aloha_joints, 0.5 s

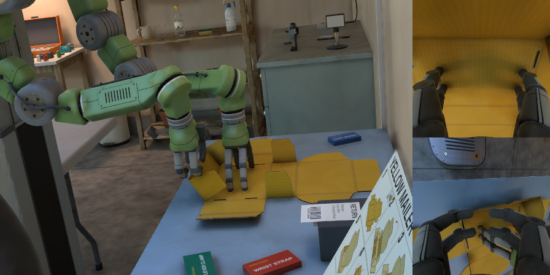R joints -4 -35 66 67 61 -116 -44, 407 -83 80, 1 38 -93, 1 93 38, 23, tips 18 -20 130, 18 20 130, -18 20 130, -18 -17 129. L joints -23 16 11 67 38 -115 -29, 503 15 14, 1 0 -100, 0 100 0, 126, tips 18 76 146, 18 -76 146, -18 -75 146, -18 75 146. Torso joints 768. Base. Camera 766 -1410 594, -22 93 -30, 97 19 -13
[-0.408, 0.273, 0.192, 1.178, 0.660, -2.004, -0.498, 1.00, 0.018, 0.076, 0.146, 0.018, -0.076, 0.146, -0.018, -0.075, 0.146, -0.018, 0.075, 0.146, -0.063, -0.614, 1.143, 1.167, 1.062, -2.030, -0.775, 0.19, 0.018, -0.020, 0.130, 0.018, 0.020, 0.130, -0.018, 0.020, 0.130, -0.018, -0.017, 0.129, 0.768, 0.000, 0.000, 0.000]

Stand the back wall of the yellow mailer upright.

[-0.403, 0.275, 0.176, 1.165, 0.654, -1.977, -0.528, 0.95, 0.017, 0.070, 0.148, 0.018, -0.070, 0.148, -0.018, -0.072, 0.147, -0.018, 0.071, 0.148, -0.052, -0.439, 1.095, 1.036, 1.056, -2.015, -0.803, 0.19, 0.018, -0.020, 0.131, 0.018, 0.020, 0.131, -0.018, 0.020, 0.131, -0.018, -0.024, 0.133, 0.767, 0.000, 0.000, -0.001]
